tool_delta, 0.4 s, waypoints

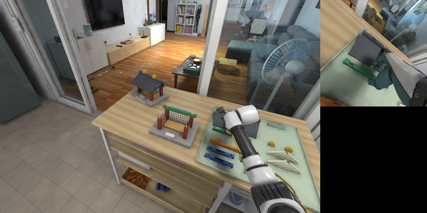R 398 587 566, 0 100 0, 48 0 88, 28, tips 15 25 124, 23 68 126, 6 69 126, -10 41 66, -22 39 60. Base. Camera 630, 0 60 80, 100 -1 0

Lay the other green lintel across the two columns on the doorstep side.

R501500516500500500495t501504499i500497499m500496499r500500500l501500499 B500500500
